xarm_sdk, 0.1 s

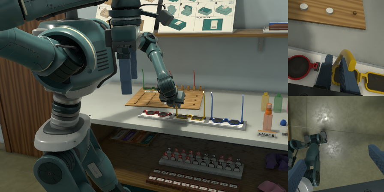R 252 -386 1199, 0 0 -100, -2 -100 0, 110. L 397 343 871, 25 67 -70, 94 -35 0, 14. Base. Camera 318 -1005 1365, -6 95 -31, 100 4 -5
right.set_servo_cartesian([252.2, -386.4, 1199.3, -180.0, 0.0, -1.3])
right.set_gripper_position(850)
left.set_servo_cartesian([396.7, 342.7, 871.2, -179.8, -45.8, 69.6])
left.set_gripper_position(106)
base.move(0.0, 0.0, 0.0)

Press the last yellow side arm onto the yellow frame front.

right.set_servo_cartesian([252.2, -386.4, 1199.2, -180.0, 0.0, -1.3])
left.set_servo_cartesian([396.4, 341.8, 871.7, -179.7, -46.0, 69.4])
left.set_gripper_position(112)
base.move(0.1, 0.0, 0.0)
